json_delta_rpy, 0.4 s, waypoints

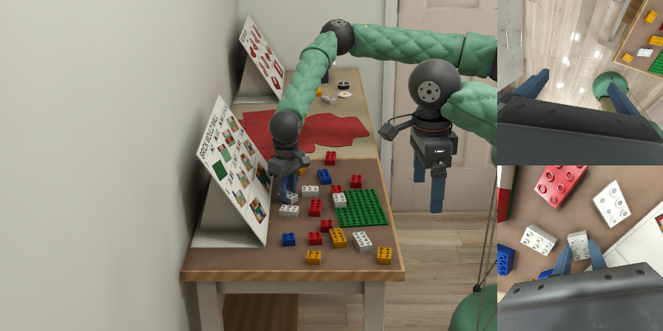R 796 58 21, 0 0 -100, 70 72 0, 30. L 561 612 311, 0 0 -100, 0 -100 0, 110. Camera 870 1673 894, 2 -90 -43, -100 1 -6

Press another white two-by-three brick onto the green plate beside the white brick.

{"right": {"position": {"x": -55.7, "y": 39.0, "z": 36.5}, "rotation": {"roll": 0.0, "pitch": -0.2, "yaw": -18.0}, "grip": 0.19}, "left": {"position": {"x": -0.1, "y": 0.2, "z": -0.2}, "rotation": {"roll": 0.1, "pitch": -0.1, "yaw": 0.0}}}
